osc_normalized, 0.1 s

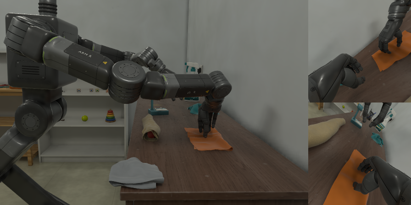R 604 -89 825, 0 1 -100, 4 100 1, 42, tips 15 20 124, 21 76 125, 4 78 125, -12 80 122, -27 82 109. L 523 91 928, 17 -1 -99, -98 7 -17, 18, tips 15 -30 125, 21 -64 126, 4 -63 126, -12 -63 122, -27 -66 109. Base. Camera 375 -996 1108, 4 98 -18, 100 -4 1

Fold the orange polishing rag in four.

[0.000, -0.002, 0.000, 0.000, 0.000, 0.000, -0.07, 0.000, 0.000, 0.000, 0.000, 0.000, 0.000, 0.000, 0.000, 0.000, 0.000, 0.000, 0.000, 0.000, 0.000, 0.000, 0.000, 0.000, 0.000, 0.000, 0.000, 0.000, 0.62, 0.000, 0.000, 0.000, 0.000, 0.000, 0.000, 0.000, 0.000, 0.000, 0.000, 0.000, 0.000, 0.000, 0.000, 0.000, 0.000, 0.000, 0.000]
